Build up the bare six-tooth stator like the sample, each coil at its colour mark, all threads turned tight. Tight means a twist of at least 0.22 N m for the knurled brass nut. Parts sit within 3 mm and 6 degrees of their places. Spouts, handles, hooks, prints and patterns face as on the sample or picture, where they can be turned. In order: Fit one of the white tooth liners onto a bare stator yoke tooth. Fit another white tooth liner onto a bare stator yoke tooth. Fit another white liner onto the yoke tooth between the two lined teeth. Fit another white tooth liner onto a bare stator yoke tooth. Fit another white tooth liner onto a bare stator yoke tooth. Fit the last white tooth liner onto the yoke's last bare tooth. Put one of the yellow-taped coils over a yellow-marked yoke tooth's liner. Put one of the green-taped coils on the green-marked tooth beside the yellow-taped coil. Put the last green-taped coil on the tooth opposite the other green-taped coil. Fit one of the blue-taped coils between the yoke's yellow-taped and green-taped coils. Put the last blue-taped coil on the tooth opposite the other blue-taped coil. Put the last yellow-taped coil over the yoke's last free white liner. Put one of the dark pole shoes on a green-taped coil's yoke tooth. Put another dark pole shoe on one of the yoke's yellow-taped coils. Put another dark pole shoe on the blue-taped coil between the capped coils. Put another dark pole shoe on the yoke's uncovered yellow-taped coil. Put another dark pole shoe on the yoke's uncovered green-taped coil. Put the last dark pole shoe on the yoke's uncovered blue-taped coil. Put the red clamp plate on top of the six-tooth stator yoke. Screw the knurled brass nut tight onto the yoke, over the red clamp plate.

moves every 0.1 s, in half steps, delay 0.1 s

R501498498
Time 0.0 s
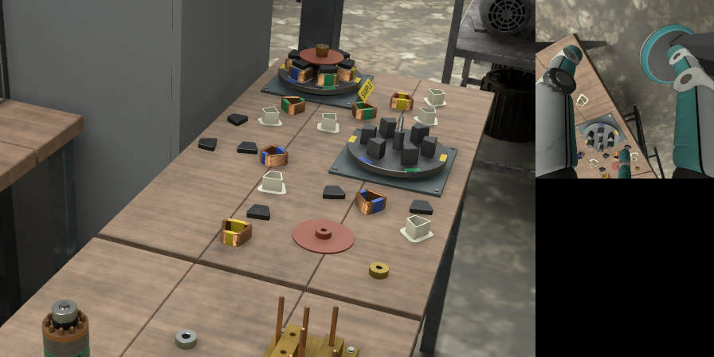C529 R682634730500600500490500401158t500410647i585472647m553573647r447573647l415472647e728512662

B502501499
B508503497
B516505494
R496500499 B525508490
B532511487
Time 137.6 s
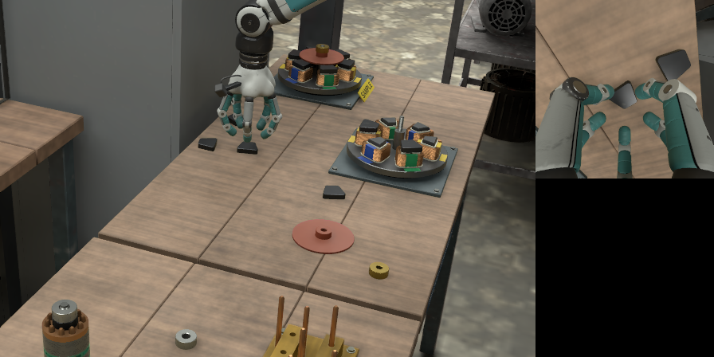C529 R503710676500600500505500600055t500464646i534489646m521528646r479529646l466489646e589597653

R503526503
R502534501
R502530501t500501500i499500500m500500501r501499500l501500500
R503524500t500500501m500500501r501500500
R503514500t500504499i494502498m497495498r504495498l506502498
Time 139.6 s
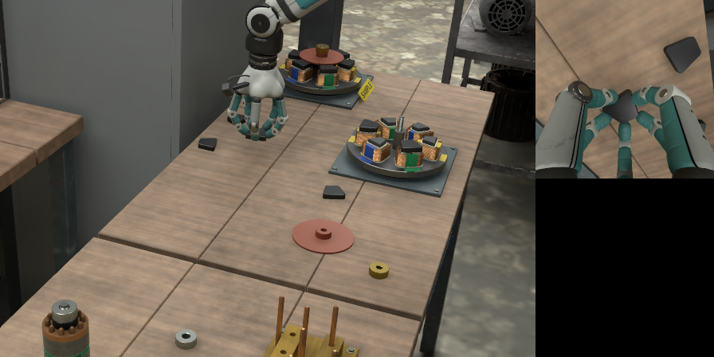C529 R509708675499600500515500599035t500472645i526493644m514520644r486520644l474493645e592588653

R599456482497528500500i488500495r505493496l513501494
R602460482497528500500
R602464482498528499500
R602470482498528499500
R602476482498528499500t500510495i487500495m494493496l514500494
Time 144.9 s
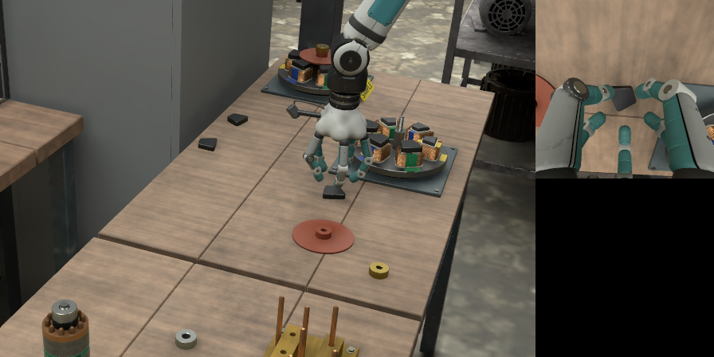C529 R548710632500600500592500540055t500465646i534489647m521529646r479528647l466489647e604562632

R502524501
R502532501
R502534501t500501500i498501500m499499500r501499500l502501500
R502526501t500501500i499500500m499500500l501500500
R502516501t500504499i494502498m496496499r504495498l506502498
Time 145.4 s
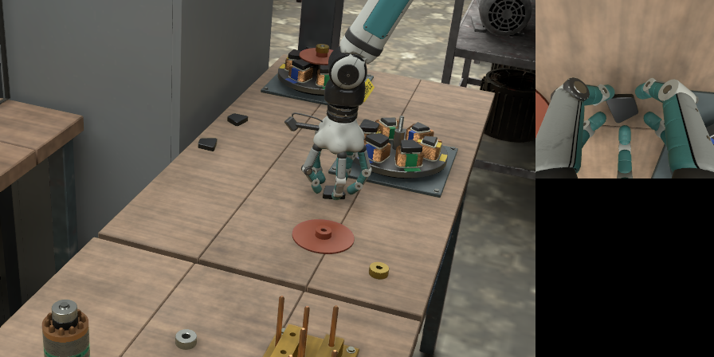C529 R548718632500600500592500540054t500465646i533489647m521529646r480528647l467489647e601567632

Rt500501500i499500500m500499500r501499500l501500500
R504500501i498501500m500499500r501499500l501500500
Rt500504499i494502498m497495498r503495498l505502498
Rt500509497i488504496m493490496r507490496l512504496
Rt500513495i483505493m490486493r510486493l517506493
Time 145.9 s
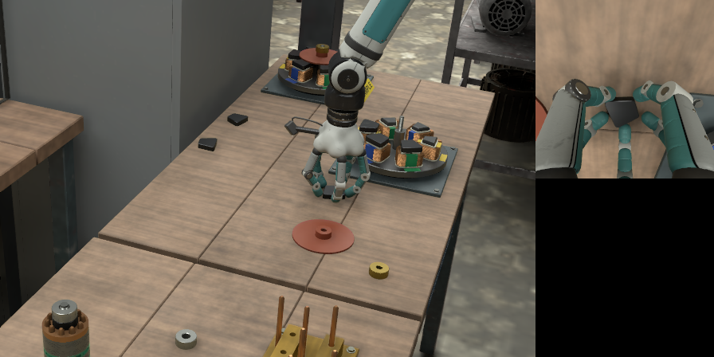C529 R548719632500600500592500540045t500469646i528491645m518525645r483524645l472491645e600568632

hold
R502490501t500509496i489504495m494492496r507488494
R502478501
R506464505500496500500l513503494
R515454510500486500500r506487494
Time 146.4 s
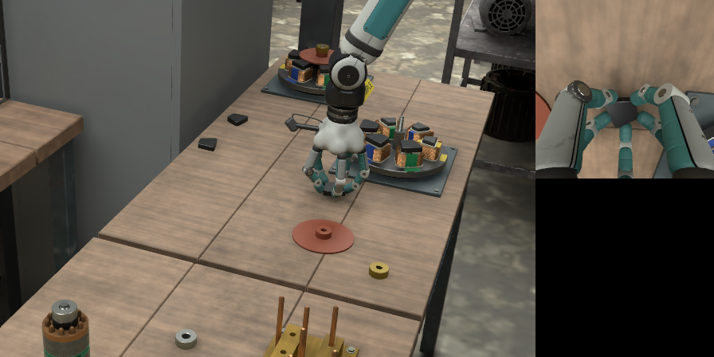C529 R548717632500600500591500540038t500472645i525492644m515521644r485523645l474492644e600567632

R528446519500476500500
R543440529498468499500
R556438540500464497500
R562440545501464498500
R563442546500464500500r505487494l513504494
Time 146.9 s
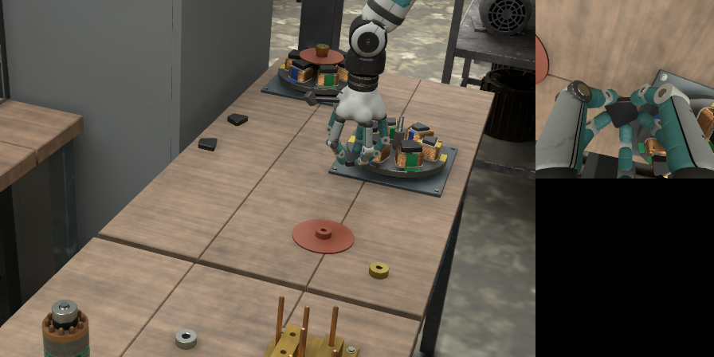C529 R558701640501600500577500563038t500471645i525492644m515520644r485522645l474492644e612554635

R563444546498464499500
R565450545500464497500
R565458545500464497500
R563470546500464497500
R563482546498462499500
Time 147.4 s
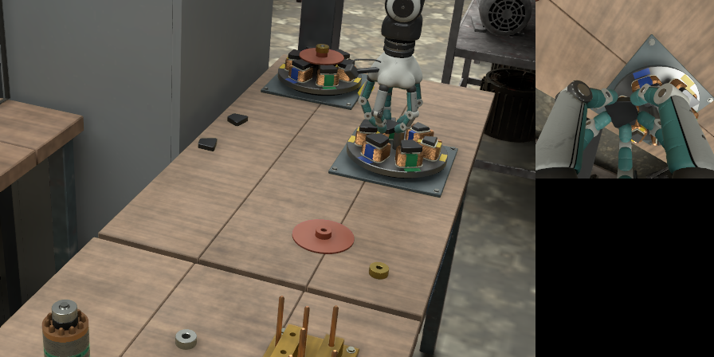C529 R576688652501600499551500586038t500471645i525492644m515520644r485522645l474492644e630542640

R563496546498462499500m494493496r504486494
R565510547501464498500
R565524545501464498500
R560536541498464499500
R548540533498466499500
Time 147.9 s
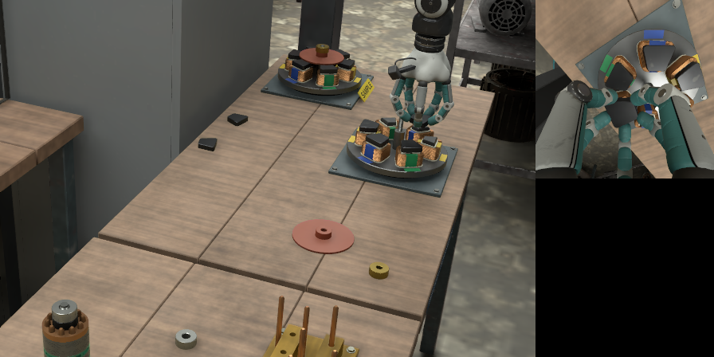C529 R593691664502600499518500598038t500471645i524492644m514521644r484522645l474491644e637539645

R533540523500472500500
R518528513500482500500
R507510504501492498500
R503500500
R503498500500500500500
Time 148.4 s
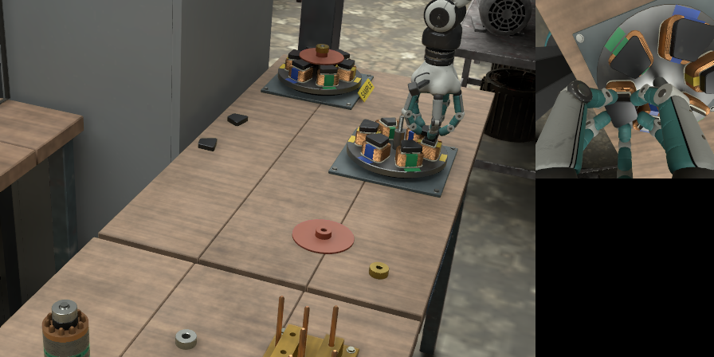C529 R599698669503600499500501600038t500471645i524492644m514521644r484522645l474491645e633542651

hold
hold
R503504500502498501500
R504510501500496503500i490503496m496493497r504486494l514505493
R504512501
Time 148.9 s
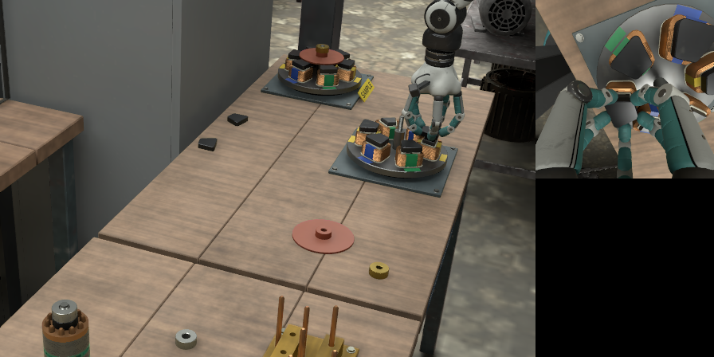C529 R599699668503600499499501600038t500471645i524492644m514521644r484522645l474491644e633543651

R502512501
R503512500
R503512500
hold
hold
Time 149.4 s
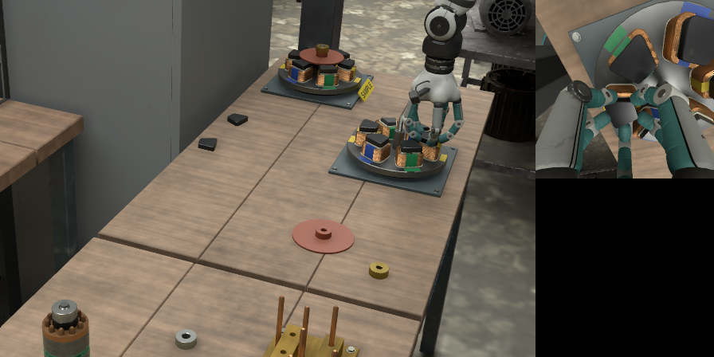C529 R599703669502600499498501600038t500471645i524492644m515520644r484522645l474491644e630545653

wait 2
Rt500504499i495501498m498497499r502493497l508503497
R502498501t500501500i499500500m500499500r500499500l501500500
Rt500499500i501500500m500501500r500501500l499500500
R503500500m501501500
Rt500499500i501500500r499500500
R503496500t500499500i501500500m501501500r499500500l499500500
R503478500t500496500i504499500m502503500r497502500l497499500
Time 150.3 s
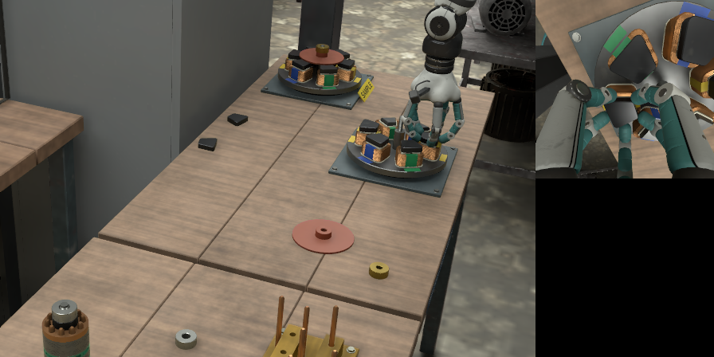C529 R599703669502600499498501600041t500469645i526492645m516522644r483524645l472491645e630545653

R503456500i503499500r497503500l497499500
R502442501502500501500i505498500m503504500r497504500l497499500
R502436501t500498501i505498501m503504502r498504501l497499501
R502440501500500503500i505498501m503504502r498503501l497499501
R503450500500500503500t500498501i504499501m503503502l497499501
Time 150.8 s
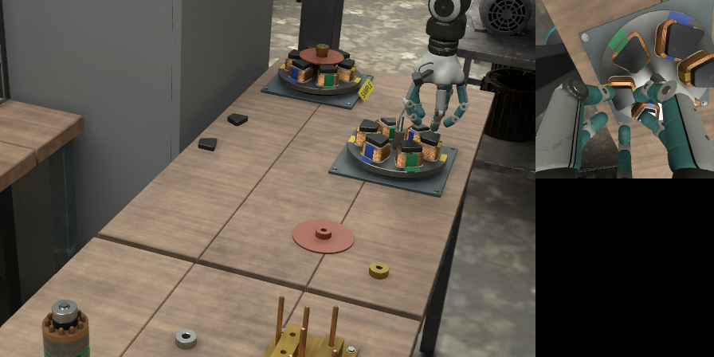C529 R599691669501600500498500600051t500465646i531490645m519526644r480527645l469490645e641538647

R503470500m502502501
Ri502500501r499501501
Ri501500501m501501500
hold
Rl499500501
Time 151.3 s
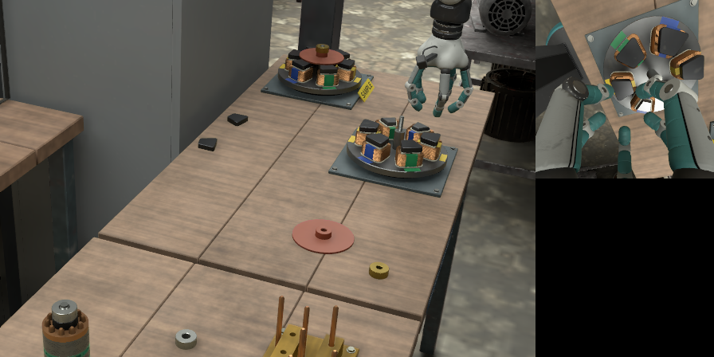C529 R599684668500600500498500600056t500464646i535489646m521529646r478530647l466489646e647535644

B507506500
B518516500
B529526500
B536532500
B538534500
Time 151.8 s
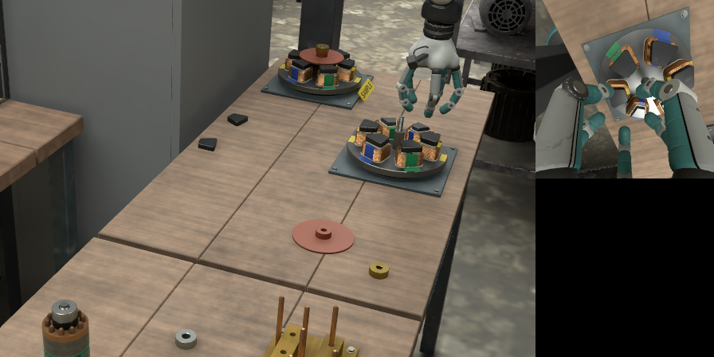C529 R592684665500600500498500600057t500464647i535489647m522530646r478530647l465489647e639535640

B534531500
B525523500
B513511500
hold
hold
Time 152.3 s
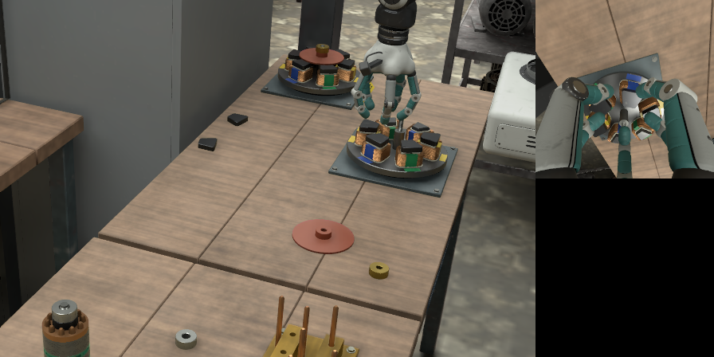C529 R570684655501600500498500600057t500464647i535489647m522530646r478530647l465489647e620535631

hold
hold
hold
hold
hold
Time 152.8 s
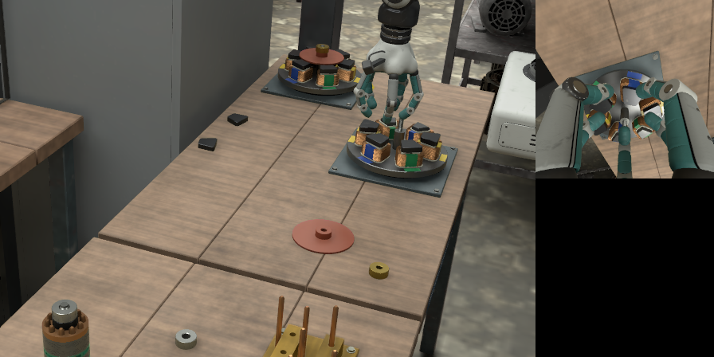C529 R572684656500600500498500600057t500464647i535489647m522530646r478530647l465489647e620535631

hold
R489504504500498500500i499500500r501499500l501500500
R472508508500494500500t500501500m499500500
R447512513500492500500
R423516519500492500500
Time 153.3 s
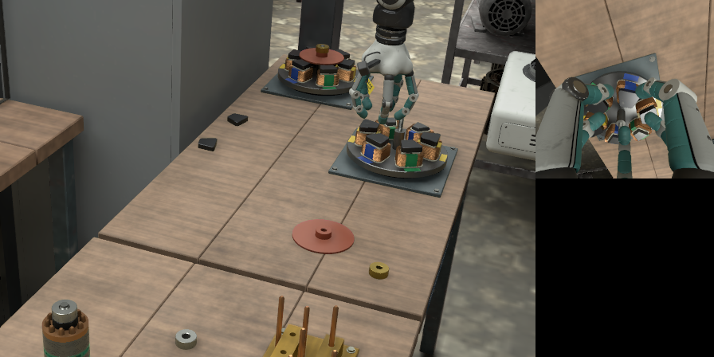C529 R569685657500600500496500600056t500464647i535489647m522530646r479529647l465489647e617537632

R408522521500490500500
R404524523499490502500
R402526522500492503500
R404526523500492503500
R404528523502490501500
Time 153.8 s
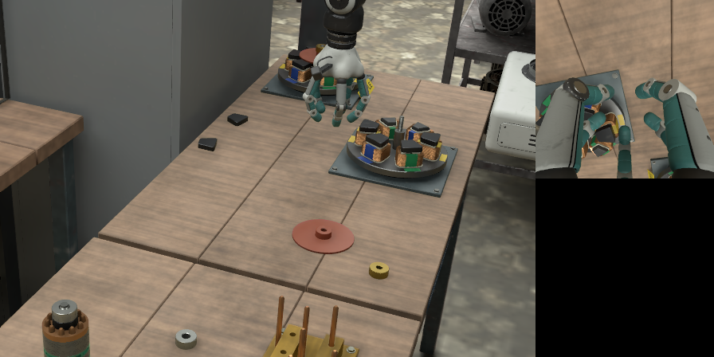C529 R541692663501600500487500599055t500464646i534489647m521530646r479529647l466489647e595549640

R402528522502490501500
R402528522499490502500
R404528523499490502500
R404530523500492503500
R404528523500492503500
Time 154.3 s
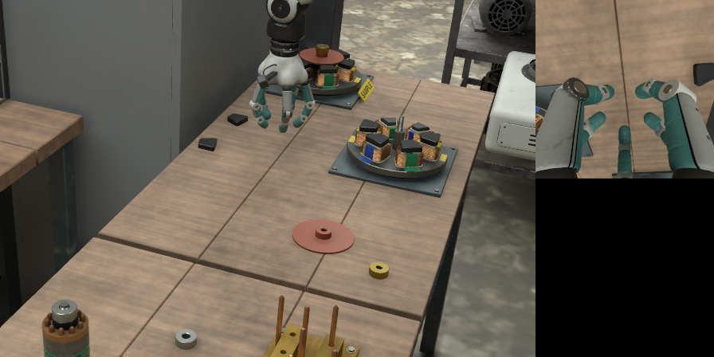C529 R516700669501600500478501598055t500464646i534489647m521530646r479529647l466489647e581563643

R404524523502490501500
R404522523502490501500
R408520521500490503500
R417518521500492503500
R439512516500492503500
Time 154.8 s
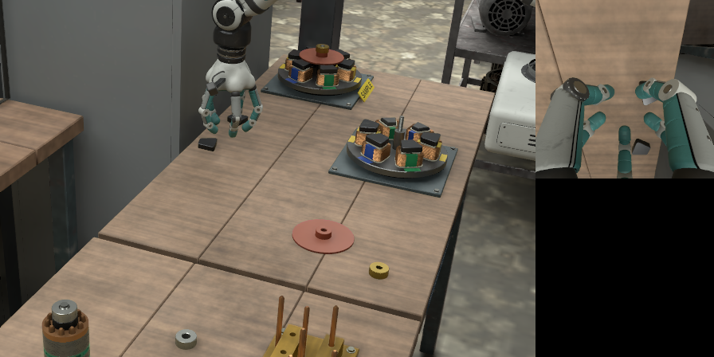C529 R487708675501600500469500595055t500464646i534489647m521530646r479529647l466489647e565591647

R464508509500494503500
R483502504
hold
hold
R504498501500498500500
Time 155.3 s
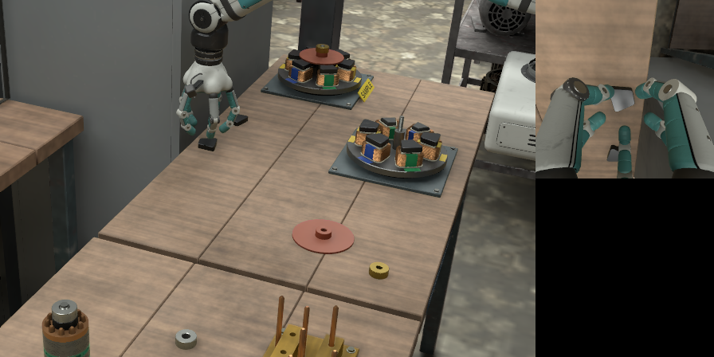C529 R479710677500600500466500594055t500465646i534489647m521530646r479529647l466489647e563597647

hold
hold
R503510500
R504524501
R504534501
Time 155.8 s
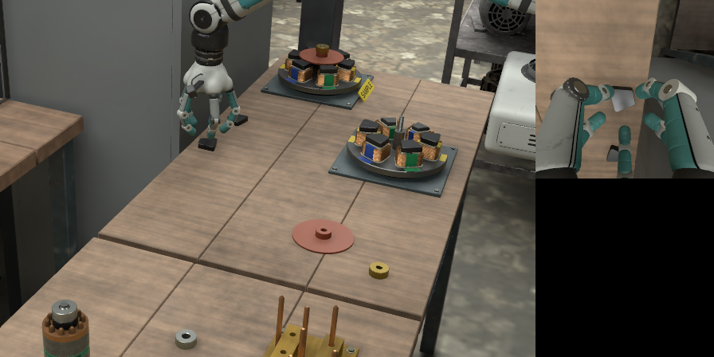C529 R479711677500600500465500594055t500465646i534489647m521530646r479529647l466489647e563598647

R503532503t500501500i498501500m500499500r502498500l502501500
R502524501i499500500r501499500l501500500
R502514501t500504499i494502498m497495499r504495498l506502498
R503506500t500501500i499500500m500499500r501499500l502501500
Rl501500500
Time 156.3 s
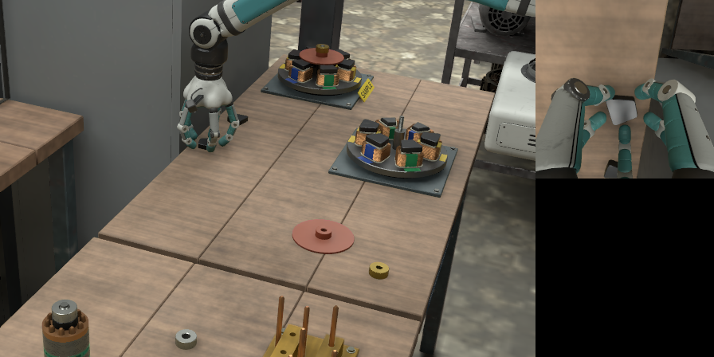C529 R479719677500600500465500594052t500466646i532489646m520528646r480527647l468490647e562604648

Rt500504499i494502498m497495498r504495498l506502498
Rt500508497i489504496m493491496r507490496l511503496
Rt500512495i484505493m490487494r510486493l516505493
Rt500511495i487504494m492489494r509487493l513504494
Rt500510496i489504495m494492496
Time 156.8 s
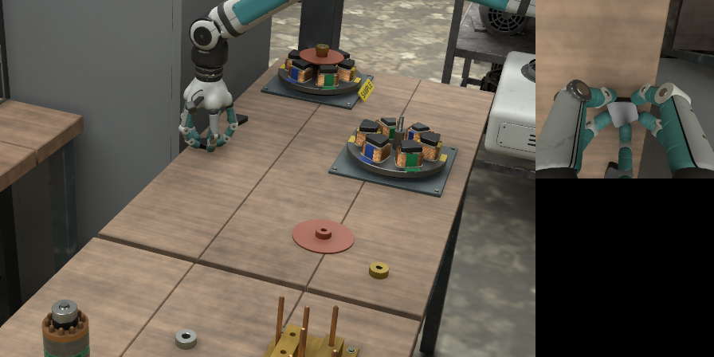C529 R479719677500600500465500594040t500470645i525492644m516521644r485523645l475492644e562604648

Ri490504496r507487493l513504494
R502484501m494493496
R504468501r507486493
R513456500500490500500
R524452502500480500500
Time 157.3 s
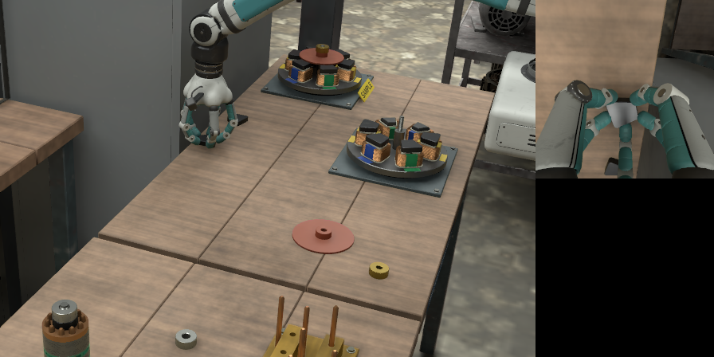C529 R479716677500600500465500594038t500471645i524492644m516520643r485523645l475492644e563601648

R543450505500472500500
R562452508500466500500
R572454509500464500500m493494496r506486493
R574458508501464498500
R574460508501464498500
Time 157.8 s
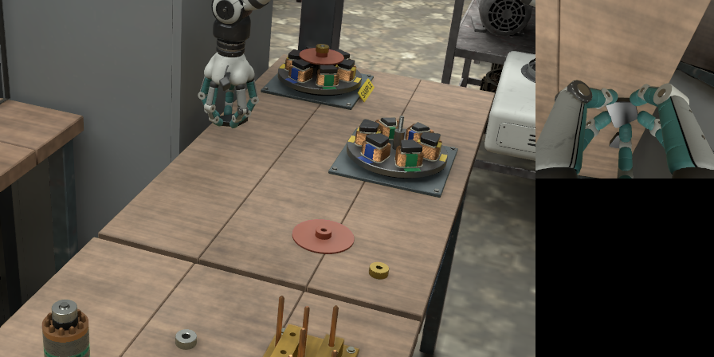C529 R492704679499600500441499581038t500471645i524492644m515520643r485523645l475492644e570581648

R576462510500464500500
R576466510500464500500
R576468510501464498500
R576470510501464498500m494494497r506485493
R574474508501464498500m497495498r507489494
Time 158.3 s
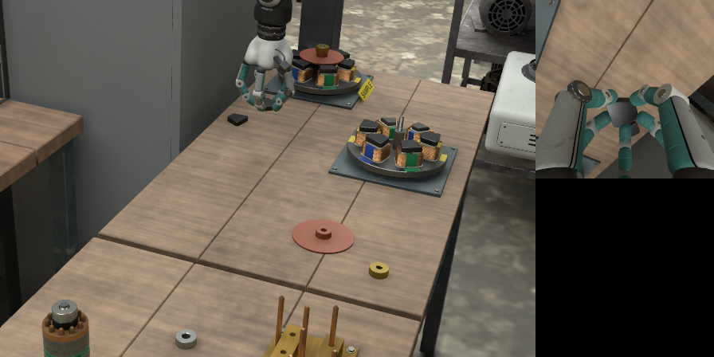C529 R513694681499600501417498556035t500472644i521493643m513518642r486522645l476492644e582563648

R577478508500464497500r504488494l509502496
R576480507500464497500
R574482508501464498500r501486494l508500497
R574486508501464498500
R576490510501464498500
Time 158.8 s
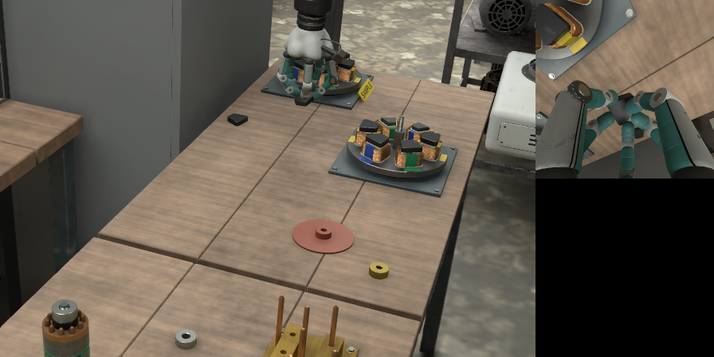C529 R533689683499600502403499524030t500472644i514495640m510514640r489523644l478494643e595552647

R576494510501464498500
R576498507501464498500
R576502507501464498500r500485494
R574506508501464498500
R574510508501464498500
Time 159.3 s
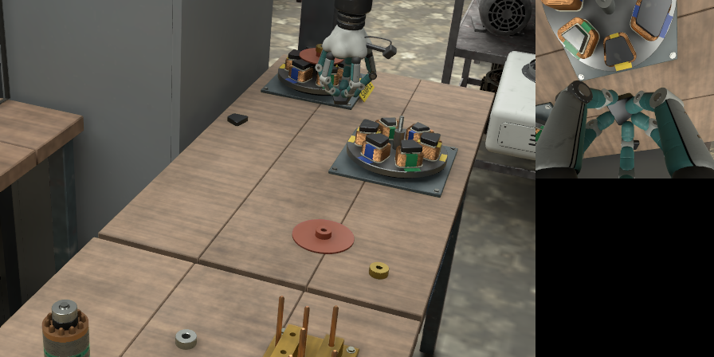C529 R554688685499600502401499489030t500472644i514495640m510514640r489523644l478494643e605545647

R576516510500464497500
R574520508501464498500
R573524507501464498500
R566526506501464498500
R549528505501470498500
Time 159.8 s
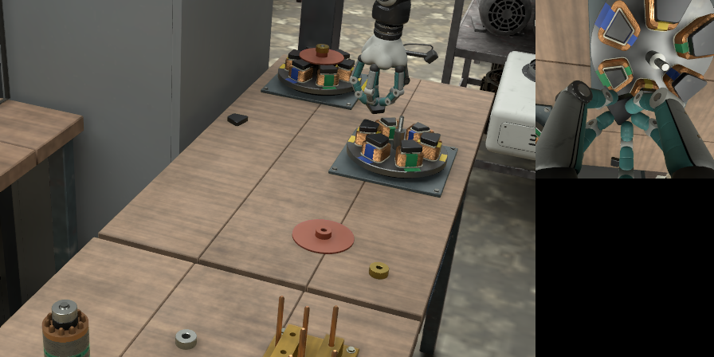C529 R574693688499600503410500456030t500472644i514495640m510513640r488522645l478494644e612543650

R530526502501476498500
R514514502500486500500
R506502500500496500500r500484493l508500496
hold
hold
